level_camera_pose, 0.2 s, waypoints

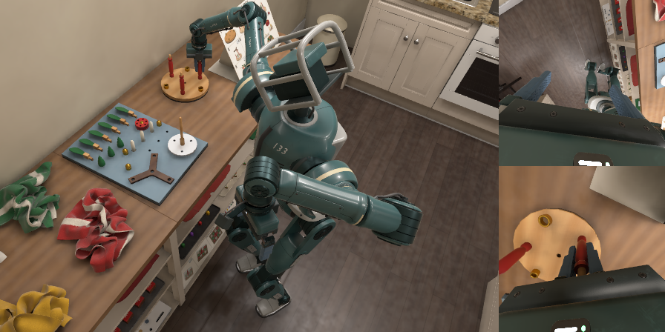R -137 1149 1477, 0 100 0, 100 0 8, 19. L 68 783 436, 0 100 0, -43 0 90, 110. Base. Camera 1232, 6 78 62, 100 -8 0
R466787619500600500600500508019 L517696359500600500457500590110 B500500500

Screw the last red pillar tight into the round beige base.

R466787619501600500600499499000
